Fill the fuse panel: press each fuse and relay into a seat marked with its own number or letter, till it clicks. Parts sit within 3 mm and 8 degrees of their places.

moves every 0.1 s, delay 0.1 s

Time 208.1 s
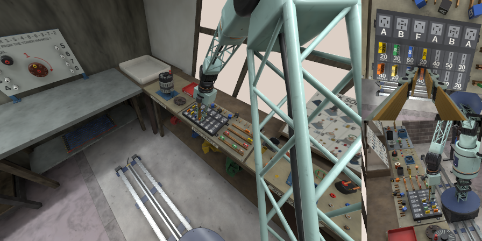C548 R538665408500600500569500428023e542495326

R509484496500494500500
R522488492500487500500
R536494488500481500500
R548499485499474500500
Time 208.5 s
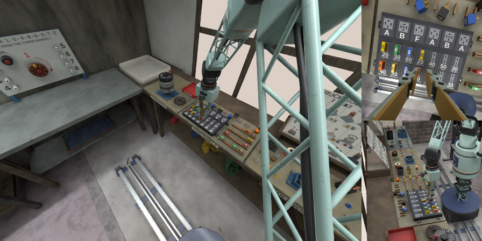C548 R543660407500600500576500435023e545491323

R554500482499470500500
R558499481500468500500
R559499481500467499500
R558500481499467499500
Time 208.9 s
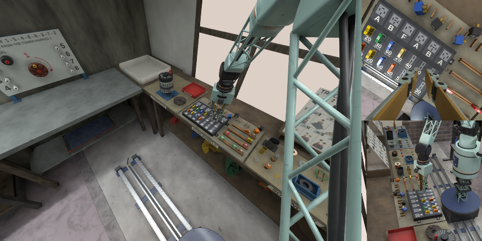C548 R565659399499600501596501473023e558488319

R558501481499467498500
R558500481499468498500
R556500481500468498500
R555501482500469499500
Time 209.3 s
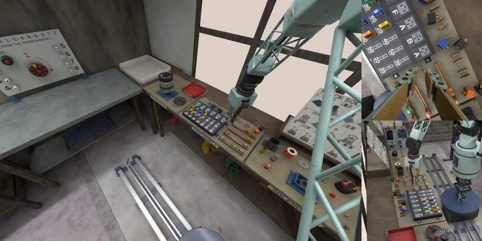C548 R590659391499600500598501522023e573486315

R554502482499470498500
R546505485499474498500
R535510488499480498500
R521511493500488498500
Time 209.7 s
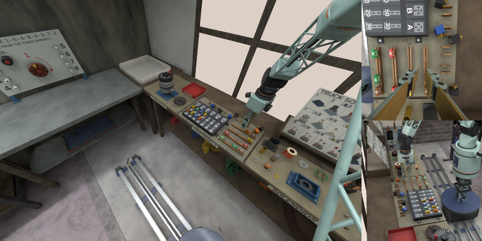C548 R612660384499600500579501561023e587486311

R509509497500495498500
R502505499
hold
hold
